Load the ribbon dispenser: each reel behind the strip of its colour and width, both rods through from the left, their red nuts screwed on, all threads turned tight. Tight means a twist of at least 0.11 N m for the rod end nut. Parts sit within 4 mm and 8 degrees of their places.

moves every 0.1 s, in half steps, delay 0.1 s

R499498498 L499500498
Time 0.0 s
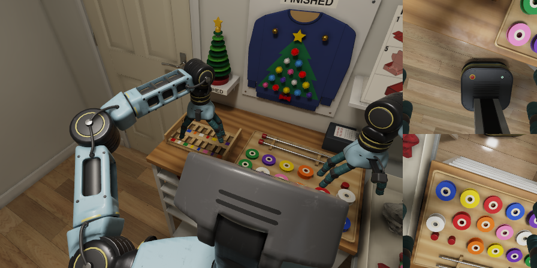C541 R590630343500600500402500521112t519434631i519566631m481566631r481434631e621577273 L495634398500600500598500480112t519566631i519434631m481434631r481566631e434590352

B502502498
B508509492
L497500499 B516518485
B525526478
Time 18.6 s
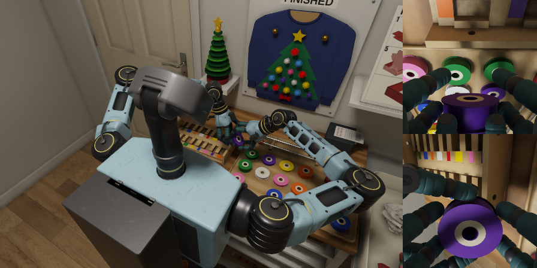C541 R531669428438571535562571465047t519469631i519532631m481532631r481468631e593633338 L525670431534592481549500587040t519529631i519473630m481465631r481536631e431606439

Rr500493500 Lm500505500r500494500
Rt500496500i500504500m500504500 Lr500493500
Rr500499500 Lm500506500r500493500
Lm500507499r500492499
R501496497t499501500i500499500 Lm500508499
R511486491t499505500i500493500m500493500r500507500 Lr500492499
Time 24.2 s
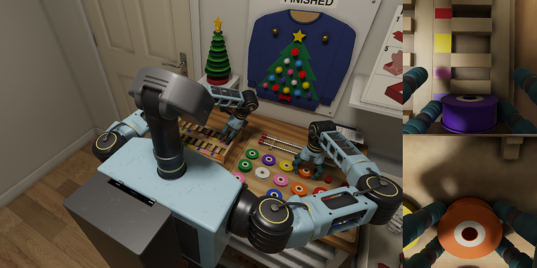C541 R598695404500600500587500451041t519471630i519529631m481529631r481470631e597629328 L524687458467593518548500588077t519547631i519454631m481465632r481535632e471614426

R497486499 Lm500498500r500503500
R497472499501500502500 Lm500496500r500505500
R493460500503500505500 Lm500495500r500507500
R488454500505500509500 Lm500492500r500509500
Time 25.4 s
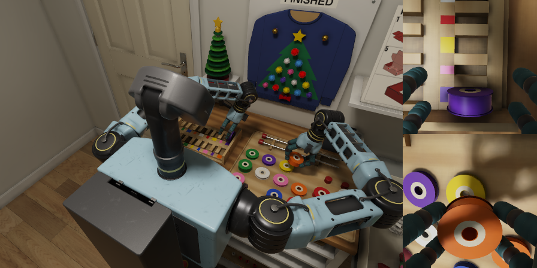C541 R585679409475596514583529453041t519471630i519529631m481529631r481470631e598627325 L524678457472595515548500588077t519547631i519453631m481453631r481547631e468609427

R427472522515500529500e499504503 L521446462479500461500t500497500i500507501m500507501r500493501
R428472524515500529500e499504505 L532460444476502460500t500498499i500502500m500502500r500498500
R428474524515500529500e499506505 L539470433476502460500t500497500i500505500m500506500r500494500
R428476527516500528500 L545476427476500460500t500501500i500498500m500498500r500501500e468494512
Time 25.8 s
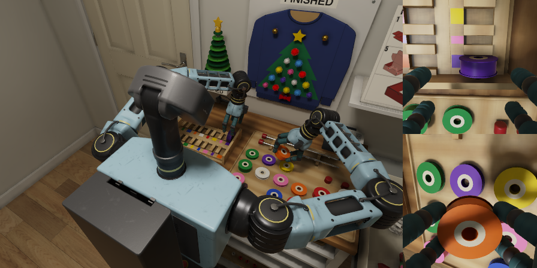C541 R572674413460589522577546456041t519471630i519529631m481529631r481470631e598627324 L528670450494600504549500587072t519545631i519457631m481457631r481544631e459603431

R430482528516500528500 L547478426476500460500t500501500i500498500r500502500
R433484528515500526500 L546480424476500460500
R439488527514500524500 L545482427476500460500
R445492526512500521500 L541486432479500464500
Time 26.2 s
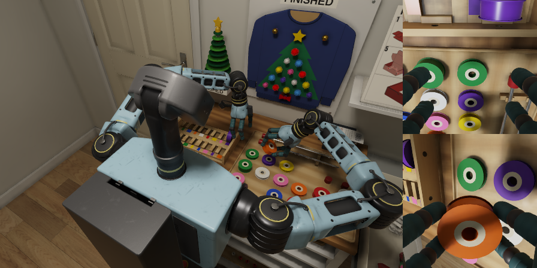C541 R559670419446578531568562461041t519471630i519529631m481529631r481470631e597630326 L538666436519598489549500587074t519545631i519456631m481455631r481545631e452603434

R453494523510500517500 L533488446483500471500
R460494519508500514500 L524492458487500478500
R472496512506500510500 L515494475491500485500
hold
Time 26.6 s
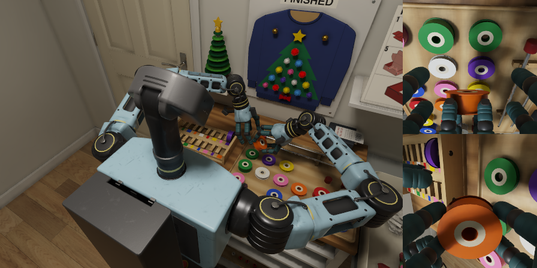C541 R553670423440572534563569465041t519471630i519529631m481529631r481470631e597632328 L543664428532593482549500587074t519545631i519455631m481455631r481545631e450604435

hold
R497498499
hold
hold
L500510496t500498500i500502500m500502500r500498500
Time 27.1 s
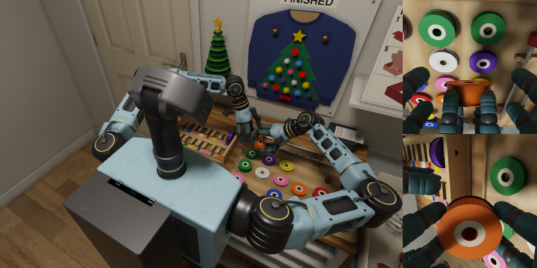C541 R552670423438571535561571465041t519471630i519529631m481529631r481470631e597633328 L544664428534592481549500587074t519545631i519455631m481455631r481545631e449605435

L503522493t500494500i500507500m500508500r500492500
L505530492t500499500i500501500m500502500r500498500
L505530492t500495500i500507500m500507500r500493500
L505526492t500495500i500504500m500504500
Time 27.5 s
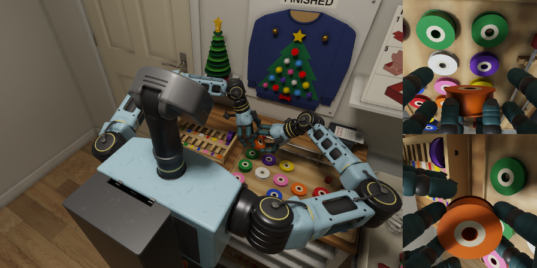C541 R552670423438571535561571465041t519471630i519529631m481529631r481470631e597633328 L545667427534592480549500587067t519542631i519459631m481459631r481541631e450606435

L506522494i500504500m500505500
L504516495t500495500i500505500m500505500r500495500
Lt500495500i500505500m500505500r500495500
Lt500499500i500501500m500501500r500499500
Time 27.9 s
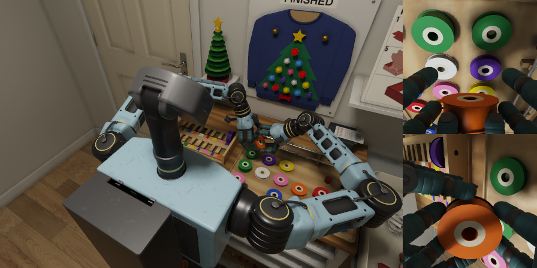C541 R552670423438571535561571465041t519471630i519529631m481529631r481470631e597633328 L546671426534592480549501587056t519536631i519464631m481464631r481536631e451608435

Rt500509498i501484496m501483496r501517496 Lt500498499i500504499m500505499r500494499
Rt500503499i500494499m500494499r500506499 Lt500495499i500509498m500511498r500489498
Rt500499500i500501500m500501500r500499500 Lt500492499i500512498m500514498r500485498
Rt500497500i500503500m500503500r500497500 Lr500486498
